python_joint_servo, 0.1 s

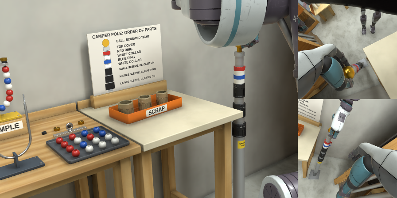R joints 7 106 9 134 70 -55 58, 539 -364 1167, 0 0 -100, 100 0 0, 119, tips 21 -14 152, 30 130 154, 6 130 155. L joints 106 -4 -88 52 96 -92 -94, 789 -181 1107, 45 24 -86, 74 44 51, 42, tips 21 -25 152, 29 -88 154, 6 -87 154. Torso joints 526. Camera -815 522 1367, 95 -15 -29, -18 -98 -7
right.servo_j([0.116, 1.847, 0.163, 2.338, 1.219, -0.968, 1.013])
right.gripper.move(0.119)
right.move_thumb(0.021, -0.014, 0.152)
right.move_index(0.030, 0.130, 0.154)
right.move_middle(0.006, 0.130, 0.155)
left.servo_j([1.855, -0.068, -1.529, 0.909, 1.668, -1.599, -1.643])
left.gripper.move(0.042)
left.move_thumb(0.021, -0.025, 0.152)
left.move_index(0.029, -0.088, 0.154)
left.move_middle(0.006, -0.087, 0.154)
torso.move(0.526)

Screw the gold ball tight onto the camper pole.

right.servo_j([0.113, 1.850, 0.167, 2.336, 1.221, -0.967, 1.013])
left.servo_j([1.854, -0.044, -1.535, 0.954, 1.670, -1.654, -2.089])
left.gripper.move(0.028)
left.move_thumb(0.023, -0.053, 0.146)
left.move_index(0.029, -0.072, 0.150)
left.move_middle(0.006, -0.080, 0.152)
